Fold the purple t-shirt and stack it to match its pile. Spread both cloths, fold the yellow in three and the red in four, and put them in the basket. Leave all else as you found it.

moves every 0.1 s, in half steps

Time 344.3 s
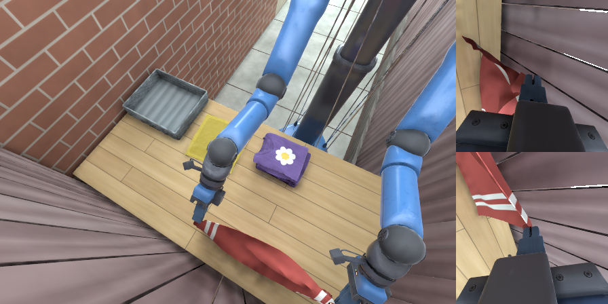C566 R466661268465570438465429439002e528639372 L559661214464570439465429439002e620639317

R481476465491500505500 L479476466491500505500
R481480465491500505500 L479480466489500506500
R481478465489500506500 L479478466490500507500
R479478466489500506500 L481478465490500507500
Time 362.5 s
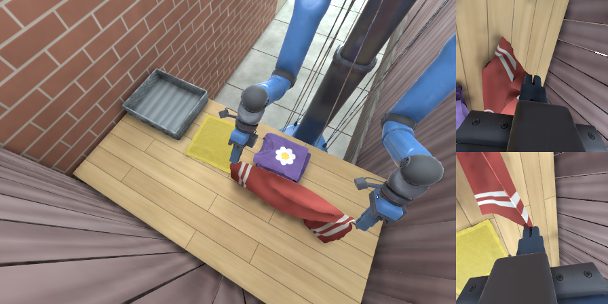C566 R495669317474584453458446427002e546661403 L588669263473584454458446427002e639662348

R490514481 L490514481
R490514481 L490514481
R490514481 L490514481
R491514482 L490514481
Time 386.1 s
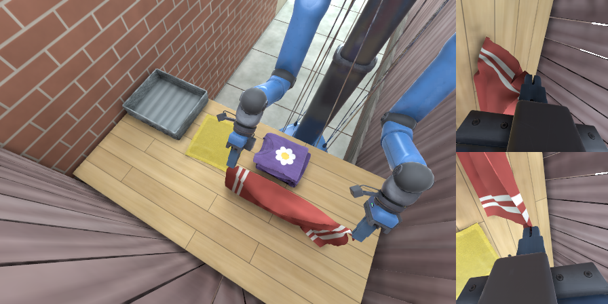C566 R492667313471580448460440430002e545661402 L585671256468577445461436433002e640662349

R491522482504500498500 L492516486504500498500
R491522482 L491516484
R491522482502500499500 L491516484502500499500
R491520482 L491518484
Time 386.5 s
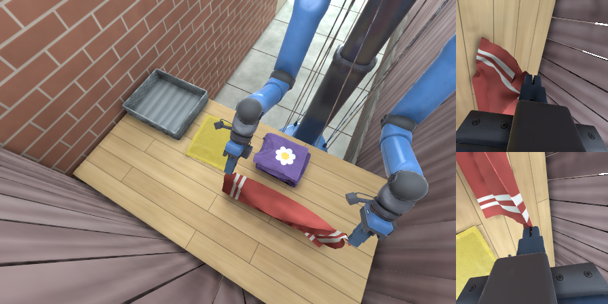C566 R490673309472582450459443429002e544660399 L583676252469579447460439432002e638661347

R489520483 L491518484502500499500
R489522483502500499500 L490518485504500498500
R491522484 L490518485
R491522482 L491518484502500499500
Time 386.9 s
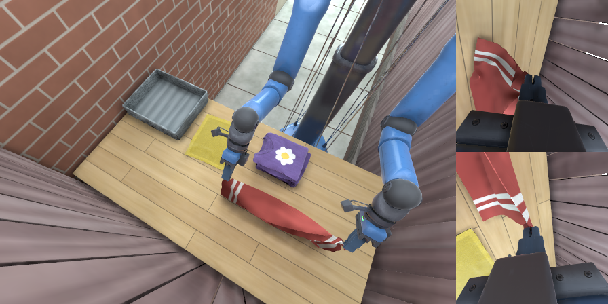C566 R488678305472583451459444428002e543659397 L581680249470580449460440431002e637660344

R491520482 L491516484
R491520482502500499500 L491516484502500499500
R491522484 L492518486
R489522483 L491518484502500499500
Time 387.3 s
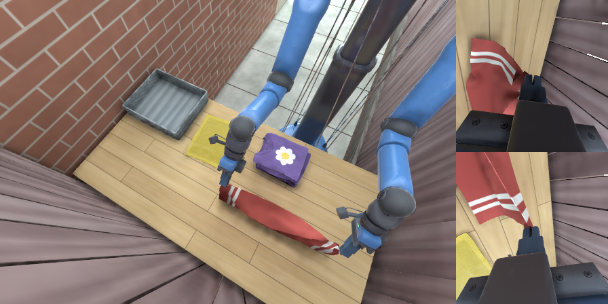C566 R485683301473583452458445428002e541658395 L579684245470581449459441430002e635658341

R490520485502500499500 L492516486
R495510491 L495510491
R499502498
hold
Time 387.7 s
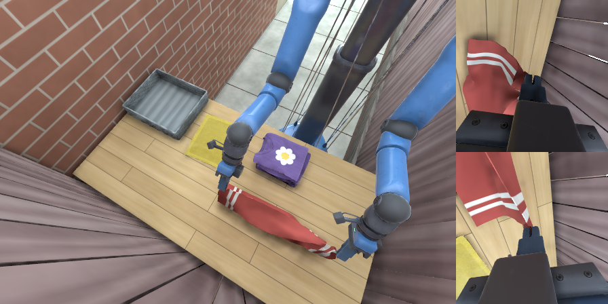C566 R484686299473584453458446427002e540657393 L577687243471582450459442430002e634658339

R501498502
hold
hold
hold
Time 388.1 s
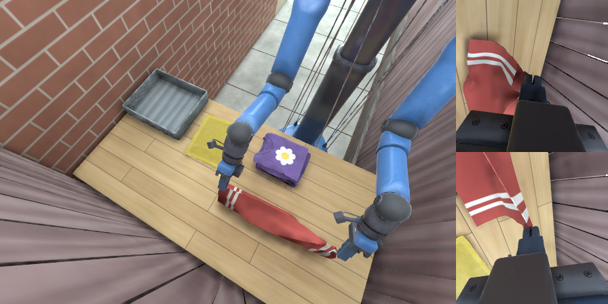C566 R484686299473584452458445427002e540657393 L578687243471581450459442430002e634658339

hold
hold
hold
R501476502498500501500 L502476504
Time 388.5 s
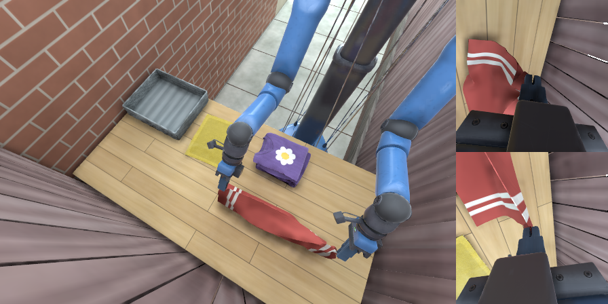C566 R484685299473584452458445427002e540657393 L578686243471582450459442429002e634658339

R501454502495500503500 L503456505498500501500
R502444504495500503500 L503448505496500502500
R502446504495500503500 L503450505
R501444502495500503500 L503448505498500501500
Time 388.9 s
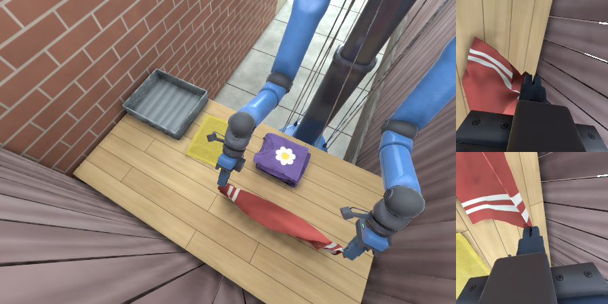C566 R484673299471581449459441430002e540657393 L578675244470580449460440431002e634657339

R501446502495500503500 L503450505496500502500
R501446502495500503500 L503452505496500502500
R502446504495500503500 L502452504496500502500
R502446504495500503500 L502450504496500502500
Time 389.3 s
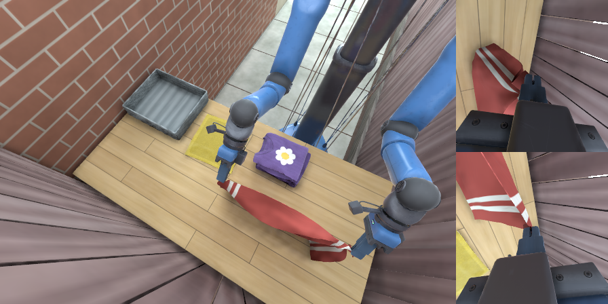C566 R485661300469578446461438432002e539656391 L579664245469578446461438432002e633656337

R502446504493500504500 L502452504495500503500
R501446502493500504500 L502454504495500503500
R501446502493500504500 L501456502495500503500
R501446502491500505500 L501454502493500504500
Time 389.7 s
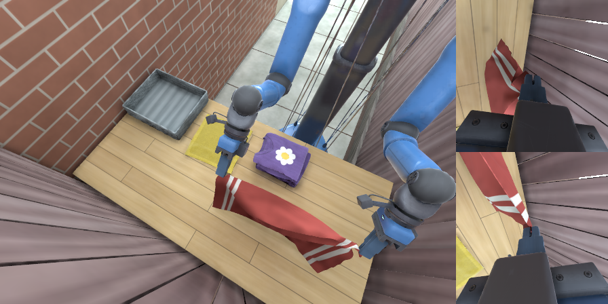C566 R485649300467574441463433436002e538654389 L579654246467575443462434435002e632656336

R502448504491500505500 L501454502493500504500
R502446504491500505500 L500454504495500503500
R501448502493500504500 L500458504495500503500
R501468502 L501474502
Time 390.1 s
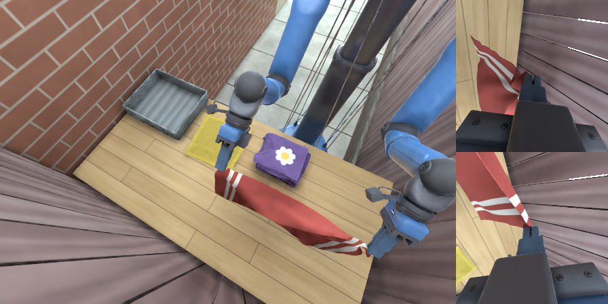C566 R485638301465569437465428440002e536653387 L579645246465572440464430438002e631654334

R500490500498500501500
R500500500
hold
hold
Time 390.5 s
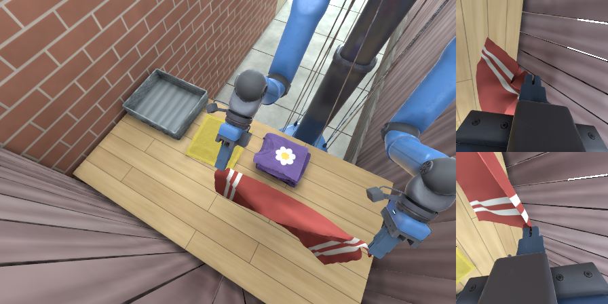C566 R485638301465569437465428440002e536653387 L579645246465572440464431438002e631654334

hold
R477500458 L477498458
R462500434 L462498434
R504500507 L504500507
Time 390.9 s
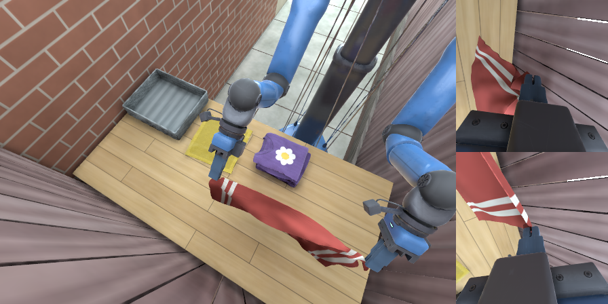C566 R481638294465569437465428440002e533649382 L575644239465572440464431438002e628650329

R559502605 L559502605
R549494587 L549494587
R486488474 L486488474
R442496397 L442496397
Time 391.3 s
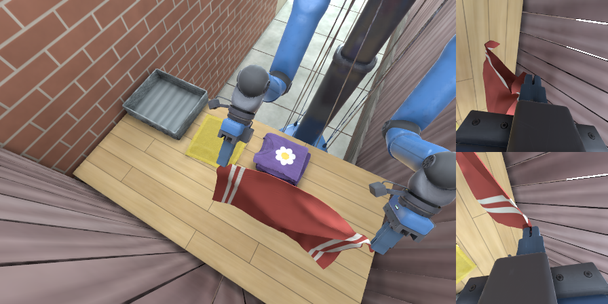C566 R485636300464568436466427441002e536653387 L579643246465571439464430439002e631654334

R480510463 L480510463
R544514577 L544514577
R545500580 L545500580
R488484482 L488484482
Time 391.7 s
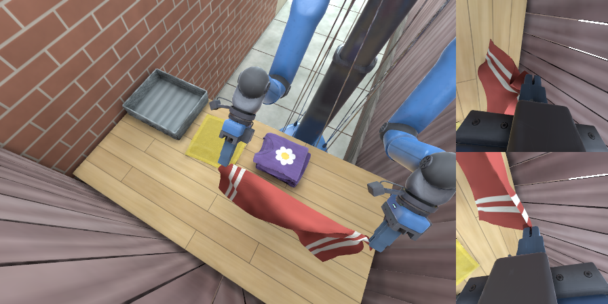C566 R487639304465569437465428440002e538656391 L581645249465572440464430438002e633657337

R449488409 L447488410
R485504472 L485504472
R544514577 L546514577
R549504587 L550504589
